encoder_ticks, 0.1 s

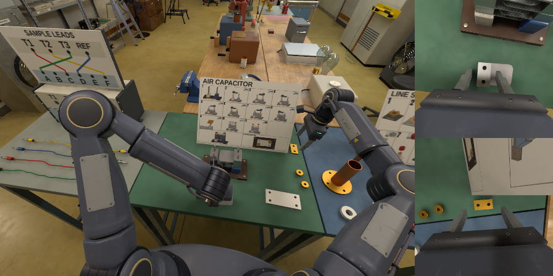R joints 35 65 74 51 109 -96 -75, 618 -321 65, 1 17 -98, 100 -5 0, 80. L joints 1 44 53 130 101 -64 110, 335 28 19, 31 2 -95, 7 -100 0, 54. Torso joints 496. Base. Camera 53 10 630, 68 10 -73, 14 -99 0
2449,2789,2893,2624,3286,957,1196,80,2061,2551,2656,3522,3200,1322,3303,54,496,0,0,2048

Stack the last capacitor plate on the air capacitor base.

2449,2789,2893,2624,3286,957,1196,80,2060,2552,2655,3523,3199,1322,3305,18,496,0,0,2048
